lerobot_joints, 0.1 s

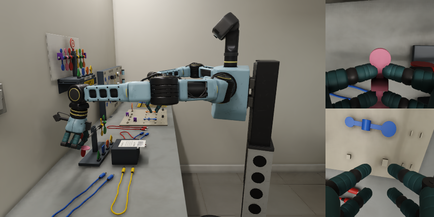R joints 97 41 -101 85 -85 83 13, 540 -211 99, 1 0 -100, -87 -50 0, 20, tips 19 -18 132, 19 18 131, -19 18 131, -19 -18 132. L joints 102 62 -108 63 -85 74 -74, 572 506 115, 20 5 -98, 26 -96 0, 4, tips 19 10 108, 19 -10 108, -19 -10 108, -19 10 108. Torso joints 692. Base. Camera -12 1138 470, 33 -91 -24, -94 -34 0
{"right_j1.pos": 96.8, "right_j2.pos": 41.1, "right_j3.pos": -101.4, "right_j4.pos": 84.6, "right_j5.pos": -84.6, "right_j6.pos": 83.4, "right_j7.pos": 12.8, "right_grip.pos": 18, "right_thumb_x.pos": 18.5, "right_thumb_y.pos": -18.2, "right_thumb_z.pos": 131.5, "right_index_x.pos": 18.6, "right_index_y.pos": 17.8, "right_index_z.pos": 130.9, "right_middle_x.pos": -18.6, "right_middle_y.pos": 17.9, "right_middle_z.pos": 131.3, "right_ring_x.pos": -18.6, "right_ring_y.pos": -18.5, "right_ring_z.pos": 131.6, "left_j1.pos": 101.5, "left_j2.pos": 61.8, "left_j3.pos": -108.0, "left_j4.pos": 62.9, "left_j5.pos": -84.9, "left_j6.pos": 74.0, "left_j7.pos": -74.3, "left_grip.pos": 3, "left_thumb_x.pos": 18.6, "left_thumb_y.pos": 9.9, "left_thumb_z.pos": 108.0, "left_index_x.pos": 18.6, "left_index_y.pos": -9.9, "left_index_z.pos": 107.8, "left_middle_x.pos": -18.6, "left_middle_y.pos": -10.0, "left_middle_z.pos": 108.0, "left_ring_x.pos": -18.6, "left_ring_y.pos": 9.6, "left_ring_z.pos": 108.0, "t1.pos": 692.5, "forward.pos": 0.0, "left.pos": 0.0, "turn_left.pos": 0.0}

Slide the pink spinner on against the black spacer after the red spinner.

{"right_j1.pos": 96.8, "right_j2.pos": 41.3, "right_j3.pos": -101.3, "right_j4.pos": 84.8, "right_j5.pos": -84.6, "right_j6.pos": 83.4, "right_j7.pos": 12.8, "right_grip.pos": 18, "right_thumb_x.pos": 18.5, "right_thumb_y.pos": -18.2, "right_thumb_z.pos": 131.6, "right_index_x.pos": 18.6, "right_index_y.pos": 18.0, "right_index_z.pos": 131.2, "right_middle_x.pos": -18.6, "right_middle_y.pos": 17.8, "right_middle_z.pos": 131.3, "right_ring_x.pos": -18.6, "right_ring_y.pos": -18.4, "right_ring_z.pos": 131.6, "left_j1.pos": 99.1, "left_j2.pos": 60.1, "left_j3.pos": -108.1, "left_j4.pos": 62.5, "left_j5.pos": -85.0, "left_j6.pos": 71.3, "left_j7.pos": -72.7, "left_grip.pos": 0, "left_thumb_x.pos": 18.6, "left_thumb_y.pos": 7.5, "left_thumb_z.pos": 106.7, "left_index_x.pos": 18.6, "left_index_y.pos": -5.7, "left_index_z.pos": 105.2, "left_middle_x.pos": -18.6, "left_middle_y.pos": -4.9, "left_middle_z.pos": 104.3, "left_ring_x.pos": -18.6, "left_ring_y.pos": 5.0, "left_ring_z.pos": 104.6, "t1.pos": 692.5, "forward.pos": -0.1, "left.pos": -0.1, "turn_left.pos": 0.0}
